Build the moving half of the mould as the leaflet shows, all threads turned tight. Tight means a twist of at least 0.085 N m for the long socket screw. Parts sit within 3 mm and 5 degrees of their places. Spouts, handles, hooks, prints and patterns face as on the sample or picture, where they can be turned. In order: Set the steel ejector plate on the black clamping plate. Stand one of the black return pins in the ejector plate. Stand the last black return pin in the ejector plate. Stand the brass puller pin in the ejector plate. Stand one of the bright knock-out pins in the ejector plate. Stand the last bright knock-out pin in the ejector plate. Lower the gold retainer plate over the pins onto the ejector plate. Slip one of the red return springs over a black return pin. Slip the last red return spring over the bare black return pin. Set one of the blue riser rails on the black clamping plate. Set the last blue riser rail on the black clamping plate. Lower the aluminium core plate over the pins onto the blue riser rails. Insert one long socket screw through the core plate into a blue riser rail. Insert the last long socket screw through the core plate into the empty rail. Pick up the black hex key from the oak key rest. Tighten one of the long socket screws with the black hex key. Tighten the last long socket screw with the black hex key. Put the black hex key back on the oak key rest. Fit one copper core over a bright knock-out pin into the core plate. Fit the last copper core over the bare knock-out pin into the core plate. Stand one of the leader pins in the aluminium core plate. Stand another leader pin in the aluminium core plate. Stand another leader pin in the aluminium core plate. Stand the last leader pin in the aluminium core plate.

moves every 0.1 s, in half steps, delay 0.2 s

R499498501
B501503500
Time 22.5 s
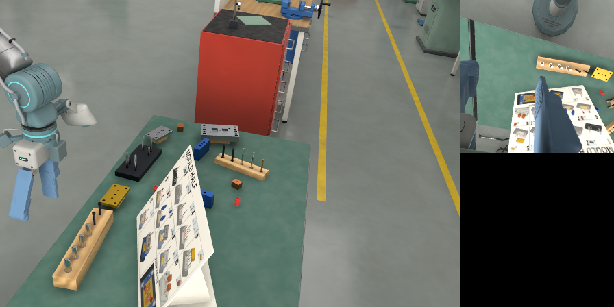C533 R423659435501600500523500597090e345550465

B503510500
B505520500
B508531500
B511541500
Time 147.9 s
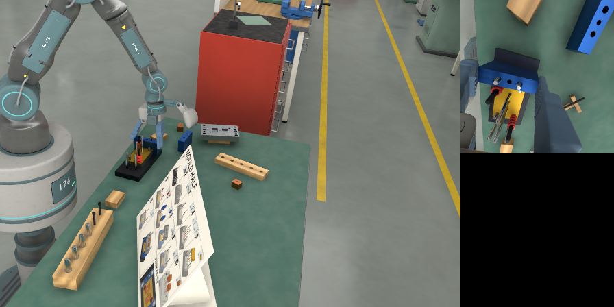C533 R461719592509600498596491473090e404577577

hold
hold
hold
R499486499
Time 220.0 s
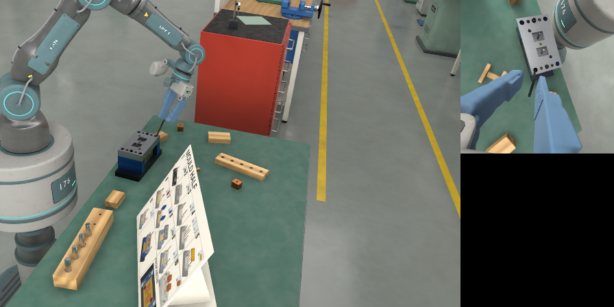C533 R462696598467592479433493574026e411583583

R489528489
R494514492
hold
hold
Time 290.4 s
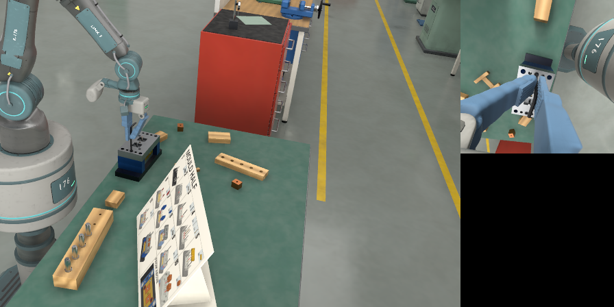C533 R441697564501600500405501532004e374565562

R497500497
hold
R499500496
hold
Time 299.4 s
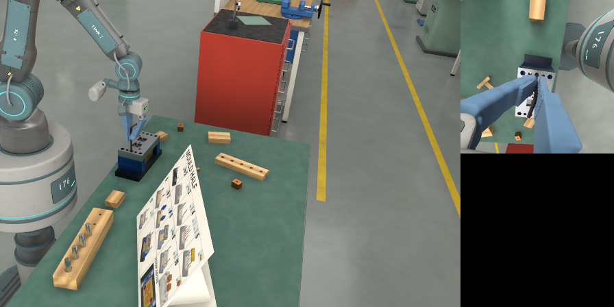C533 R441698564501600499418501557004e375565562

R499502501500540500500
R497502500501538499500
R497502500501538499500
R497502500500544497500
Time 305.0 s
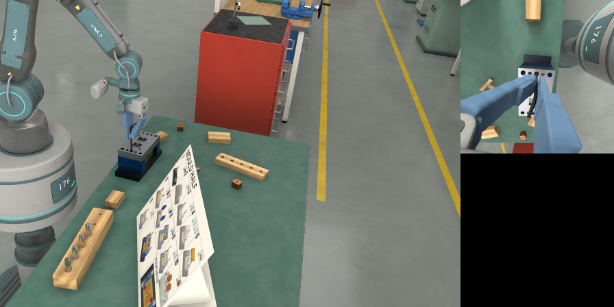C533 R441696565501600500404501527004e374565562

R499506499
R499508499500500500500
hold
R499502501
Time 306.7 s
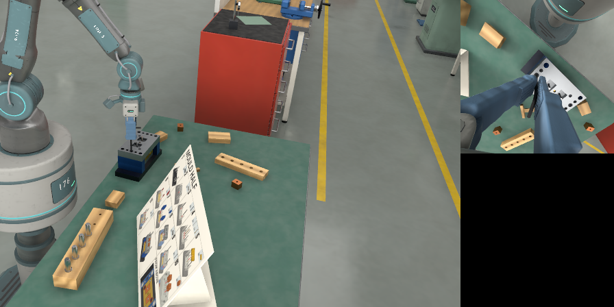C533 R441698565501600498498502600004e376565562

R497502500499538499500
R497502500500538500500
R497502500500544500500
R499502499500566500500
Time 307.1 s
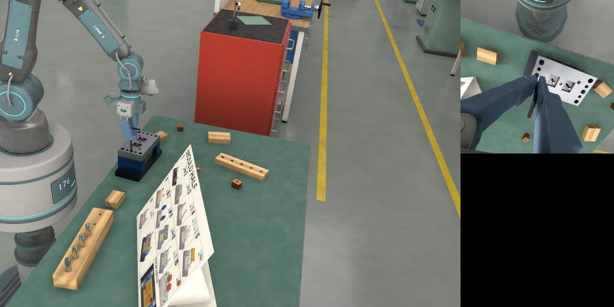C533 R442698565501600498527502596004e376565562

R497502500499592499500
R497502500499608499500
R497502500499612499500
R496502499500614497500
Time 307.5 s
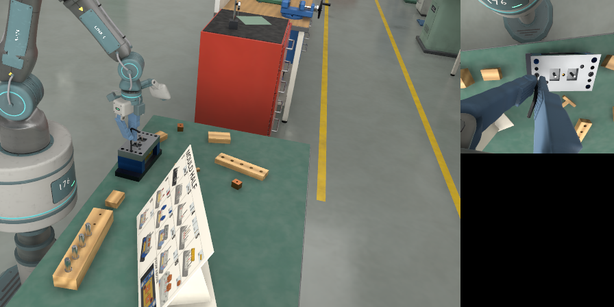C533 R442698565500600498570501571004e376565562

R497502500499614499500
R497502500500612500500
R497502500500612500500
R496502499501612499500
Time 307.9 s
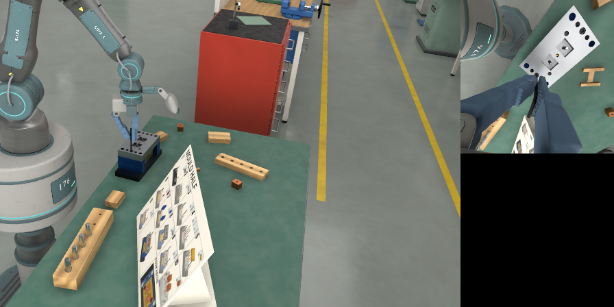C533 R442698564500600498600500501004e377566562

R496502501499612499500
R496502501500612500500
R496500501500604500500
R496494501501562501500
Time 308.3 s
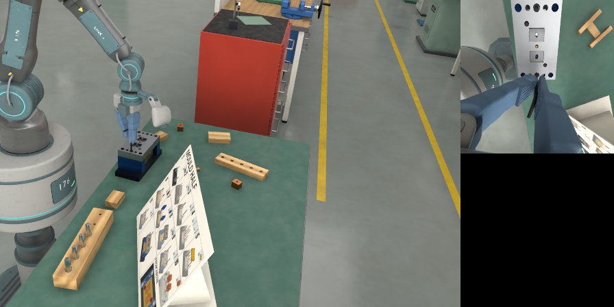C533 R442698564500600499572499431004e377565562

R496488501501514501500
R497488503501478501500
R497492503500466500500
R499496501500462500500
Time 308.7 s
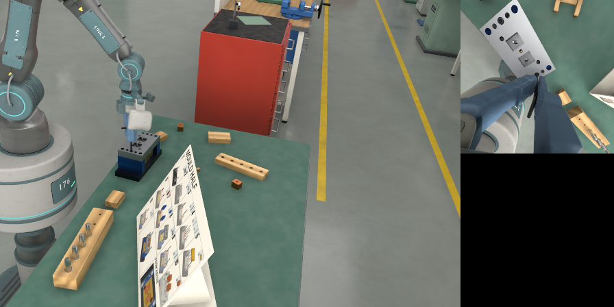C533 R442697564499600500546500411004e376565562

R499498499500460500500
R499498499501460499500
R497498500501456499500
R497498500500430500500
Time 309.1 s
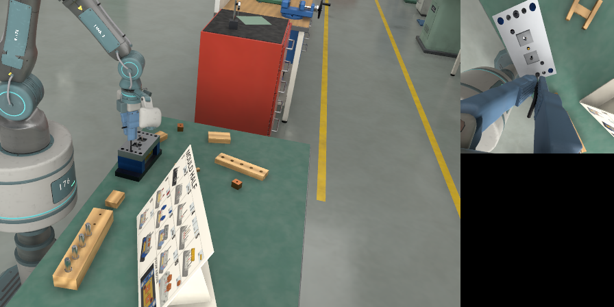C533 R442697564499600499569500427004e376565562

R497498500500400500500
R500498500501384501500
R499498501501382501500
R496498501500382500500
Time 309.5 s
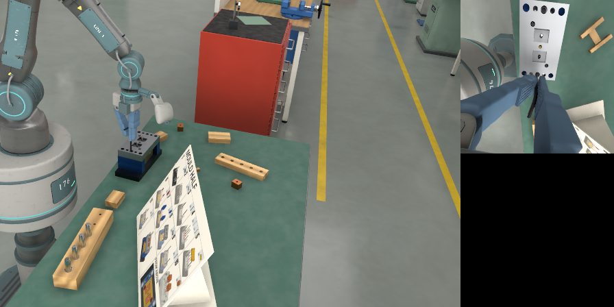C533 R442697564500600499597500474004e375565562

R496498501500380500500
R497496500501380501500
R497498500501382501500
R497498500501382501500
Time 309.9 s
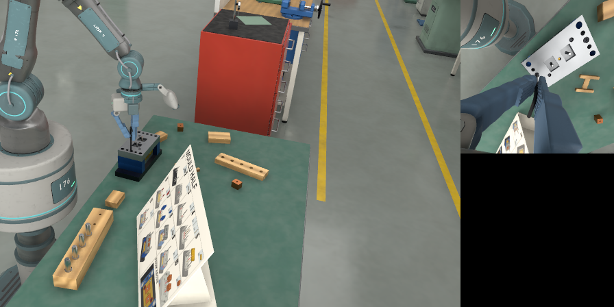C533 R442697565500600498584501554004e375565562

R497498500501380501500
R497498500501380501500
R496498499500380500500
R496498499500380500500
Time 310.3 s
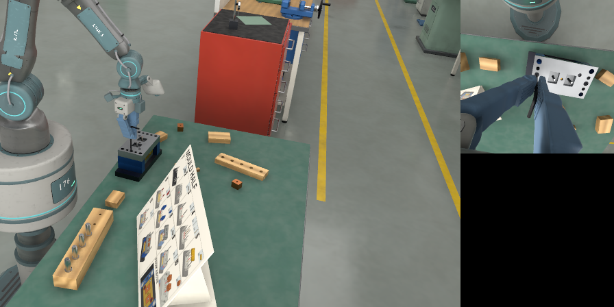C533 R442697565501600499516501599004e375565562

R496498499500380500500
R499498499500382503500
R499498499499382501500
R499498499499380501500
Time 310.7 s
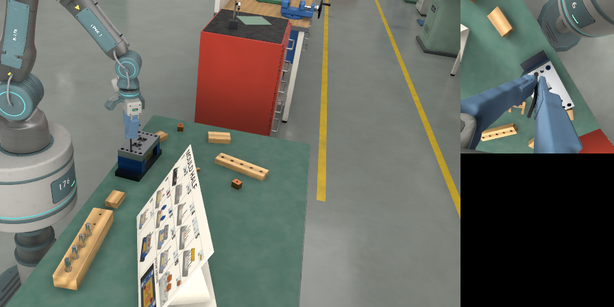C533 R441697565502600499438502578004e374565562

R496498499500388500500
R496500499500426500500
R499502499500470500500
R500506500
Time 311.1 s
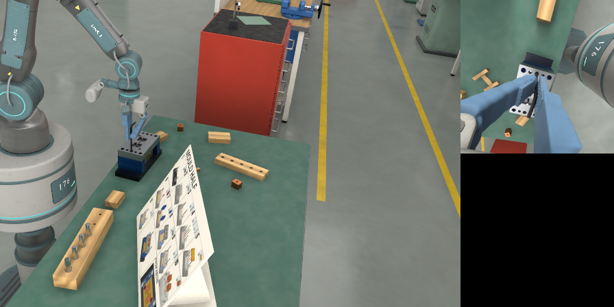C533 R441697565501600500401501511004e374565562

R500508500500500500500
hold
hold
hold
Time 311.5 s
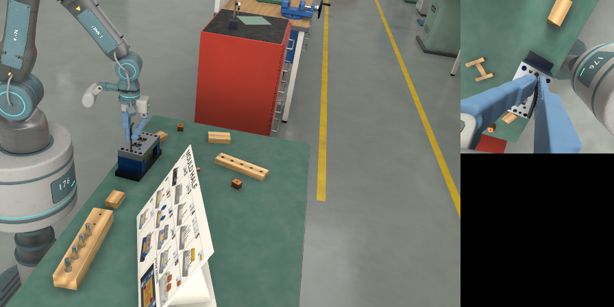C533 R441698564501600500400501505004e375565562

R499500501501544499500
R499502501501586499500
R497502503500610497500
R499500501500606500500
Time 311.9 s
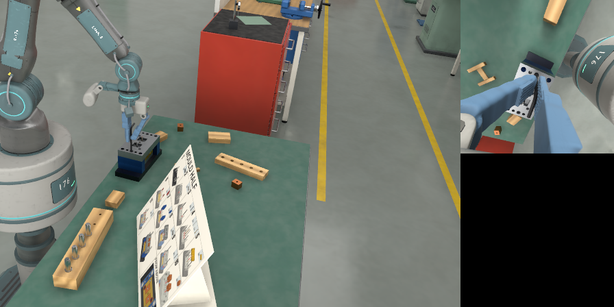C533 R441698564501600499405502532004e375565562

R499500501501584499500
R499500501501558499500
R497500500500540497500
R499500501500536500500
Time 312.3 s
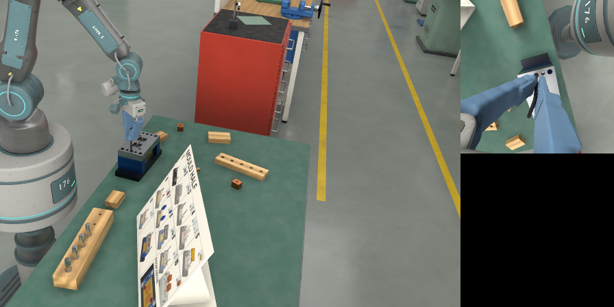C533 R441698565501600499439502579004e375565562

R499500501500538500500
R499500501500542500500
R497500500500566497500
R497500500500592497500
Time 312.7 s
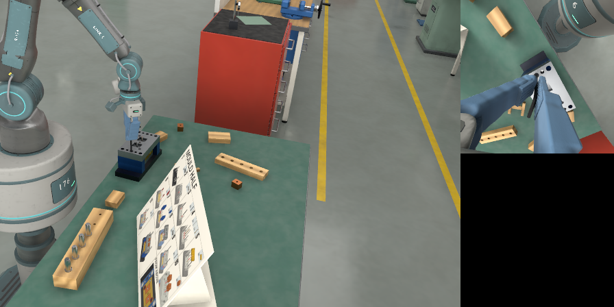C533 R441698565501600498462502593004e376565562

R497500500500608497500
R500500500500606500500
R499500499500582500500
R497500500500556500500
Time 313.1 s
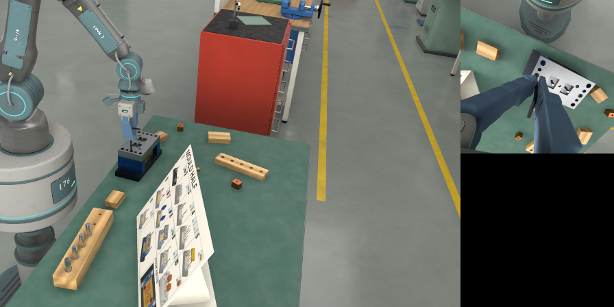C533 R442698565501600498529502596004e376565562

R496500499500540497500
R497500500499538499500
R497500500500538500500
R497500500500542500500
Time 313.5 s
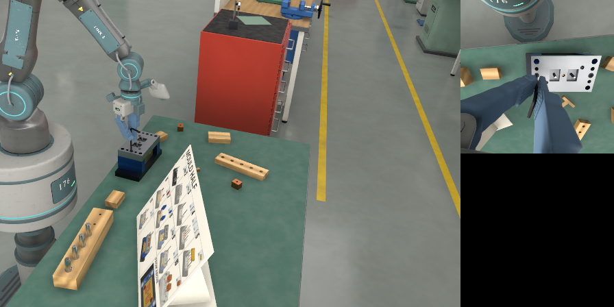C533 R442698565501600498559501580004e376565562

R497500500500564500500
R497500500499592499500
R497500500500608500500
R496500499500610497500
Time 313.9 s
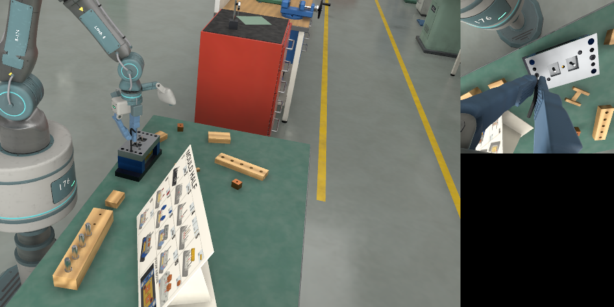C533 R442698565500600498588501547004e377566562

R496500499500610500500
R496500499500610500500
R496500499500612500500
R494500500499612499500
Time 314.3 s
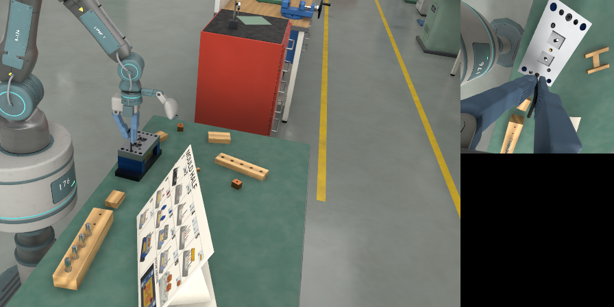C533 R442698564499600499596500472004e377566562

R494500500500610500500
R496500501500602500500
R496494501501560501500
R496488501501508501500
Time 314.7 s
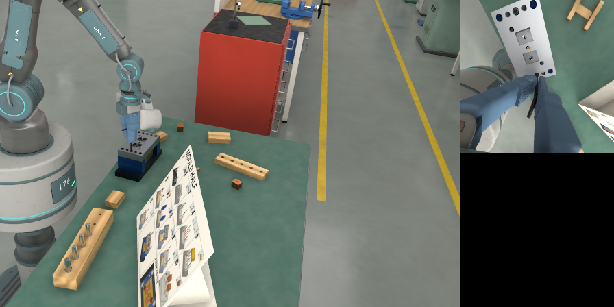C533 R442698564500600500551500414004e376565562

R497488503501446501500
R497492503501406501500
R499498501500384500500
R500498500500380500500
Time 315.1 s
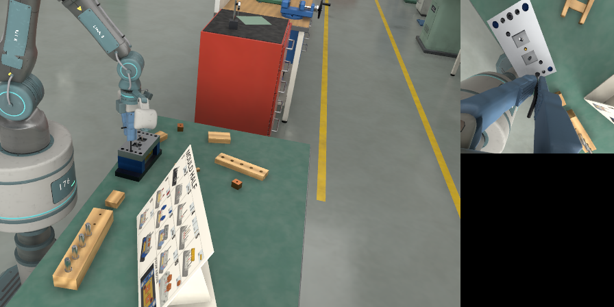C533 R442697564499600500570500429004e376565562

R499498501500380500500
R497496500500382500500
R497498500501382501500
R497498500501380501500
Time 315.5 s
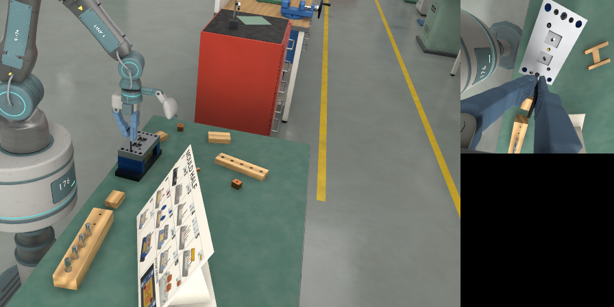C533 R442697565500600498600500504004e376565562

R499498501501380501500
R496498501501380501500
R496498501501380501500
R497498500501380501500
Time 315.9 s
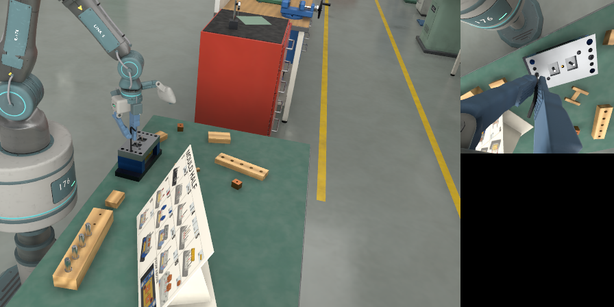C533 R442697565500600498564501577004e375565562

R497498500501382501500
R496498499500382500500
R496498499500380500500
R496496499500380500500
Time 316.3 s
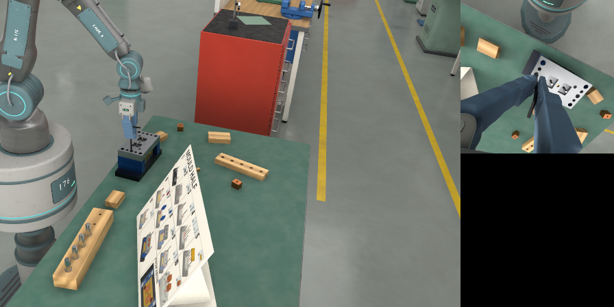C533 R441697565501600499486501599004e374565562

R499498499500380503500
R499498499500380503500
R499498499499380501500
R497498497500388500500
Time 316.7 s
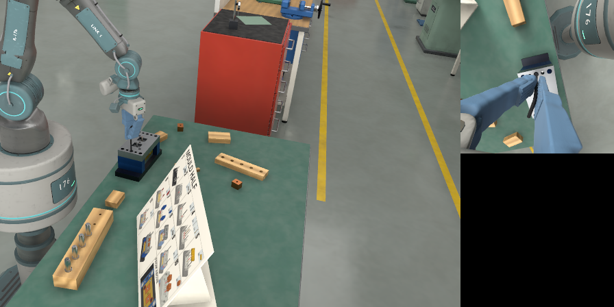C533 R441697565501600500417501555004e374565562

R496500499500428500500
R499504499500470500500
R500506500
R497508500
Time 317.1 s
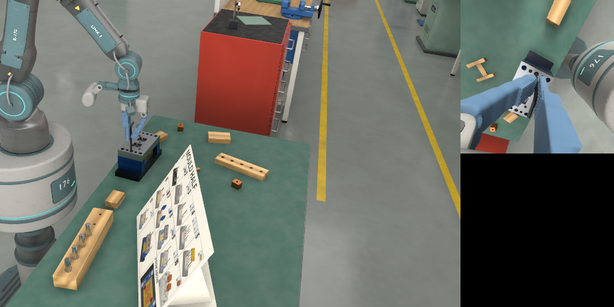C533 R441697564501600500400501505004e375565562

R499506501
hold
hold
R499502501501542499500
R499502501501586499500
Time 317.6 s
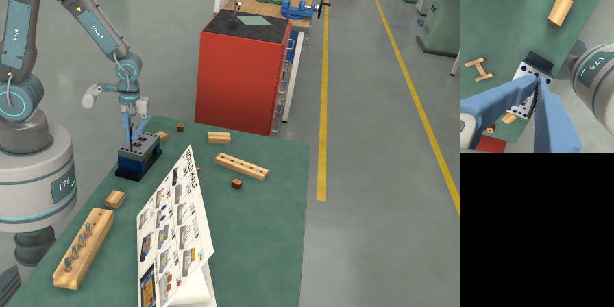C533 R441698564501600499400501505004e376565562

R499502501501610499500
R499502501501612499500
R499502501500612497500
R499502501499612499500
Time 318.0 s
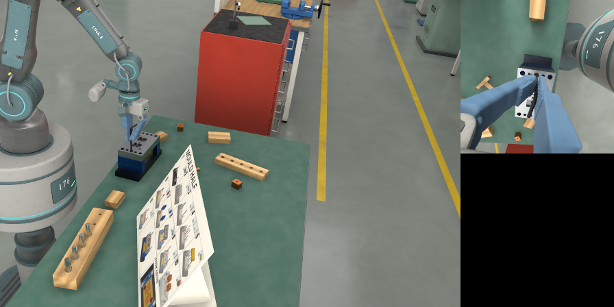C533 R441698565501600499418502557004e376565562

R499502501501612499500
R499502501501608499500
R497502500501584499500
R499502501499558499500
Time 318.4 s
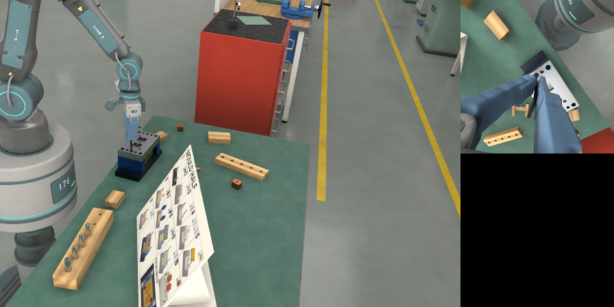C533 R441698565501600498481502598004e376565562

R497502500500542500500
R497502500500538500500
R497502500501538499500
R497500500500542497500
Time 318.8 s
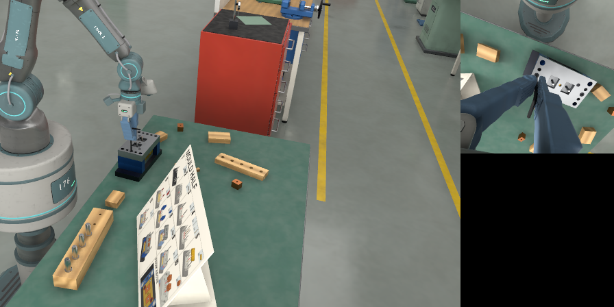C533 R442698565500600498521502598004e376565562

R497500500499566499500
R499502499500592500500
R499502499500608500500
R497500500500612497500
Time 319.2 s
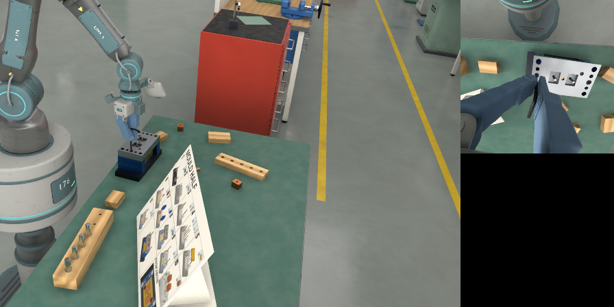C533 R442698565500600498556502583004e377566562

R497502500499612499500
R497502500499612499500
R497502500500612500500
R496502499501608499500
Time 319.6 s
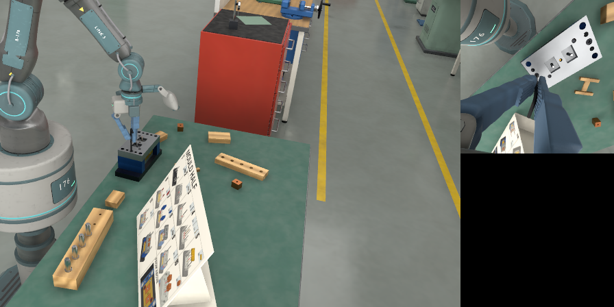C533 R442698565500600498598501521004e377566562

R496502499501584499500
R496502501500556500500
R496502501499540501500
R496500501500538500500
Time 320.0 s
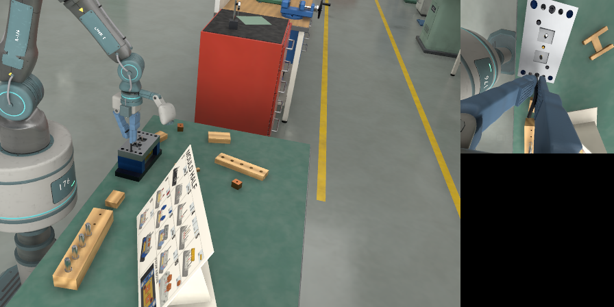C533 R442698564500600500590500457004e377566562

R496502501500538500500
R496500501500542500500
R496502501501566501500
R496502501503586500500
